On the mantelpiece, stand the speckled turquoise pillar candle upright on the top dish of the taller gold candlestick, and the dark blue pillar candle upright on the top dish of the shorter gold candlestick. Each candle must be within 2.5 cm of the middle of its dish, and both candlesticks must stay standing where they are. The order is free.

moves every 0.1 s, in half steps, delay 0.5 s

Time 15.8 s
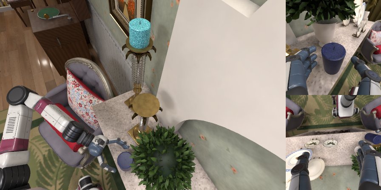C557 R520627198500600500452500588126t500425645i523574647m500574647r477574647e476604142 L488689281584538462459500409093t500558645i523447647m500447647r477447647e371664344

Lt500500499i500499500m500499500r500499500
Lt500498500i500503500m500504500r500503500
Lt500491500i500511500m500512500r500511500
Lt500489500
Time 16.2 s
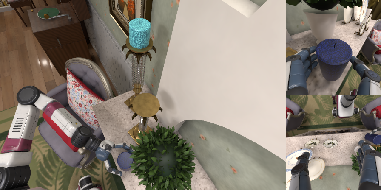C557 R520627198500600500452500588126t500425645i523574647m500574647r477574647e476604142 L494696278584538462459500409087t500554645i523449647m500449647r477449647e379666345

Li500510500m500505500r500510500
Lt500503500m500499500r500499500
Lt500499500i500502500m500503500r500502500
Lt500489499i500506499m500509499r500507499
Lt500477496i500511498m500514498r500513498
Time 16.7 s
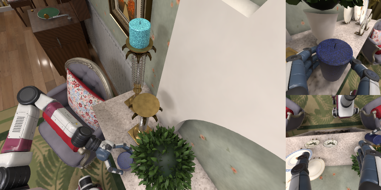C557 R520627198500600500452500588126t500425645i523574647m500574647r477574647e476604142 L494696278584538462459500409073t500547645i523455647m500457647r477455647e379666345

Lt500475496i500513498m500514498r500514498
Lt500473495i500515498m500517498r500517498
L498496499t500473495i500516498m500518498
L491484502
L482466505i500515498m500517498
L467448507
L457434511
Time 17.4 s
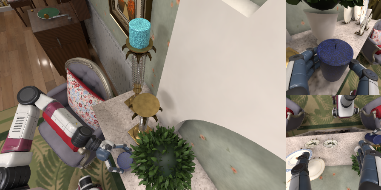C557 R520627198500600500452500588126t500425645i523574647m500574647r477574647e476604142 L494696278584538462459500409067t500544645i523461646m500459646r477459647e380666345

L459428513
L468430512500498500500
L484456506
L496484501
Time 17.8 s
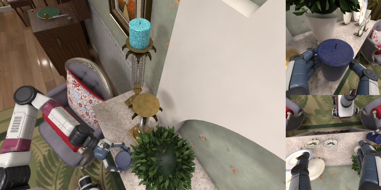C557 R521627198500600500452500588126t500425645i523574647m500574647r477574647e476604142 L491691279584538462459500409067t500544645i523462647m500460646r477460647e377664344

hold
L500498500
L498492501
L494462507500498500500
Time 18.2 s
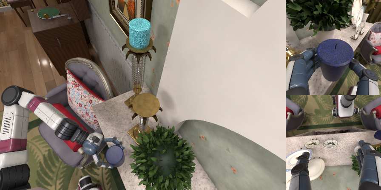C557 R520627198500600500453500588126t500425645i523574647m500574647r477574647e476604142 L483677281585538463460500408067t500544645i523462647m500460646r477460647e366662343

L490428512500494500500
L492404512500490500500
L496396513500488500500
L500392515500488500500
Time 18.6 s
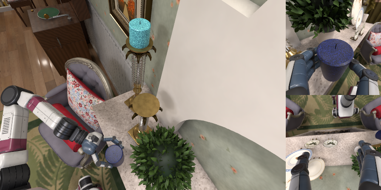C557 R520627198500600500452500588126t500425645i523574647m500574647r477574647e476604142 L483677282585538463460500408067t500544645i523462647m500460646r477460647e365662342

L504392514500486500500e515456490
L504390514501486498500
L504392516501486498500
L505392518500484500500
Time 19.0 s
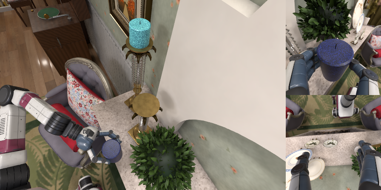C557 R520626198500600500452500588126t500425645i523574647m500574647r477574647e476604142 L482661284586538468465500406067t500544645i523462647m500460646r477460647e364658341

L508392521500484500500e530454482
L514394525501482498500e537456481
L522402533501482498500e536452477
L534410541501480498500e537450471
